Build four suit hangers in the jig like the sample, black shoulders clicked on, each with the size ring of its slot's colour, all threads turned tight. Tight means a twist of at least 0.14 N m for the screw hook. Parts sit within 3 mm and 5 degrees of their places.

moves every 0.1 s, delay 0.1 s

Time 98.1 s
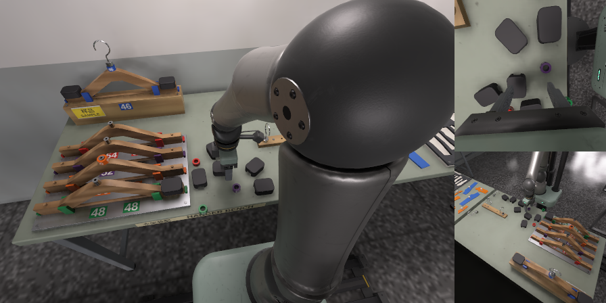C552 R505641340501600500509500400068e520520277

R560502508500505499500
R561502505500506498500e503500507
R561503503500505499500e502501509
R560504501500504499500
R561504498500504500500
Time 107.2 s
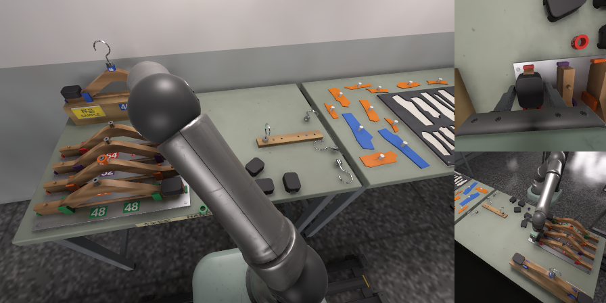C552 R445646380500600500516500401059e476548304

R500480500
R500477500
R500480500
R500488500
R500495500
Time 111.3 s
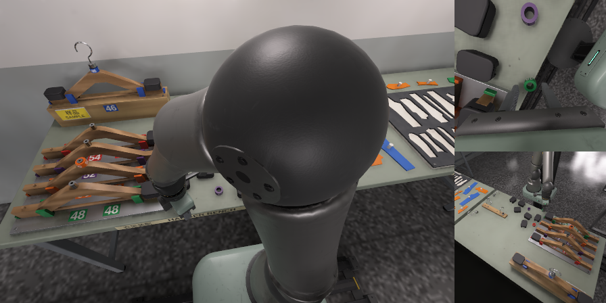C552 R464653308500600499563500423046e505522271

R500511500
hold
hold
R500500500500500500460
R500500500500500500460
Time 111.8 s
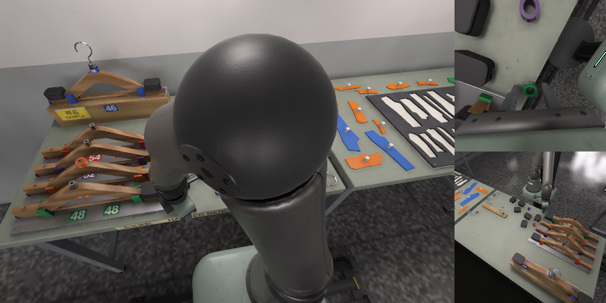C552 R464656308500600499564500423035e502523272

R500500500500500500464
hold
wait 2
R499490500
R496479500501498500500
R487472501502492501500
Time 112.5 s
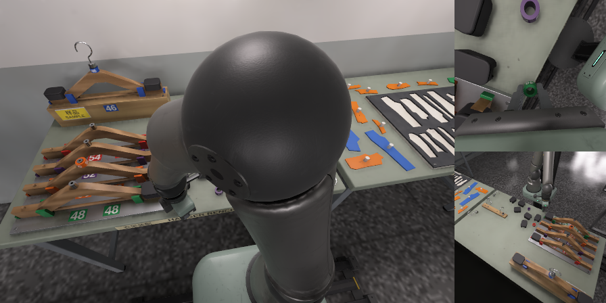C552 R464651308500600500564500424026e506522271

R476470502502486501500
R464468503503480500500
R454467504505475501500
R448467504506473500500
R446468504507474500500
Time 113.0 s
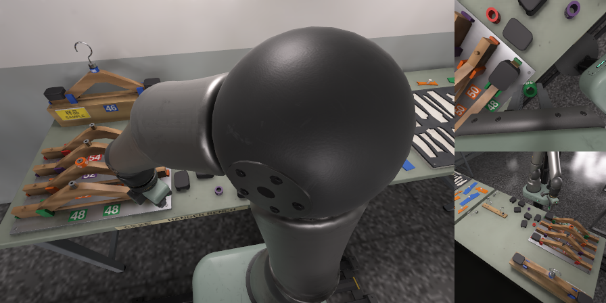C552 R443634310498600507589505454026e507522268

R444470504507475499500e477507496
R444471504507475498500e472509496
R443473504508475498500
R443474504509476498500
R446478504508478497500
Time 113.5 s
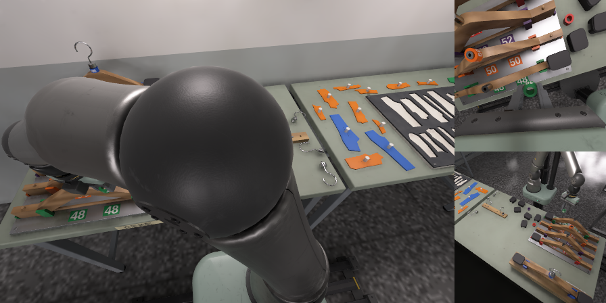C552 R412618312495598520600505501026e492527267

R451481503508480497500
R463486503507485498500
R476491501504490499500
R488496501502495500500
hold
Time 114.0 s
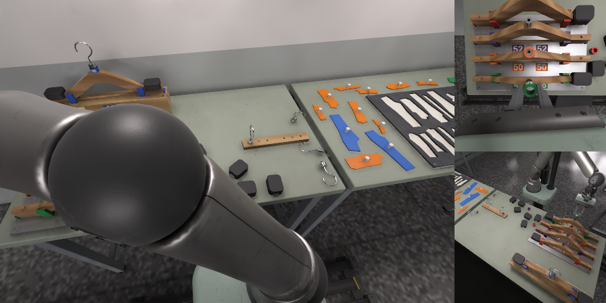C552 R394611313493596528597500526026e481532268

hold
hold
R501508500
R501515500
R500516500
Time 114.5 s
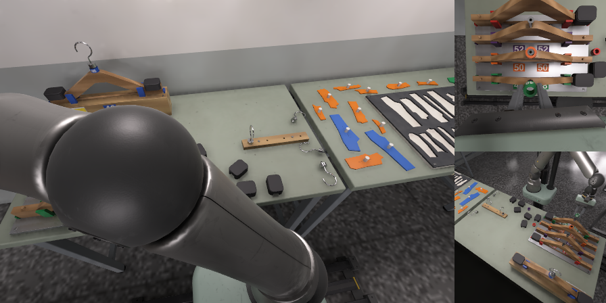C552 R394614313493596528597500526026e481533268

R500512500
R500508502
R500505503
R499503505
R498502506499500500500
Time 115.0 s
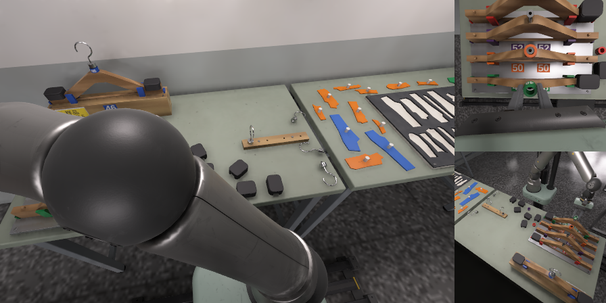C552 R394618314493596528597500526026e479534268

R498503505492500498500
R499504502485500496500
R500506500482500495500
R501507498483500496500
R501508498489500497500
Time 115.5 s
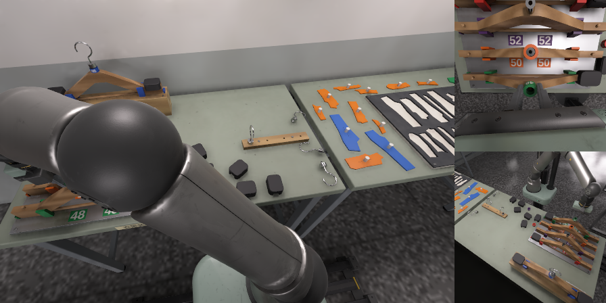C552 R394621315499600504597500526026e475538278

R501507499
R500504498
R500502500500500500500
R500501500
R500500500
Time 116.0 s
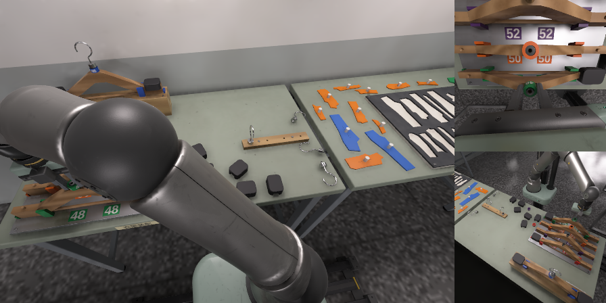C552 R394623314500600500597500526026e473540279

R500500500500500500516
hold
hold
hold
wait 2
R500491500
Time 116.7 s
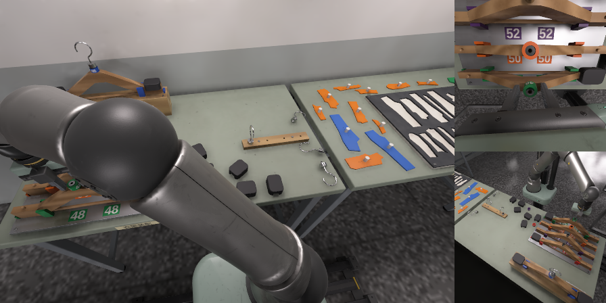C552 R394623315500600500597500526042e473540279

R500483500
R500481500
R500484500
R500490500
hold
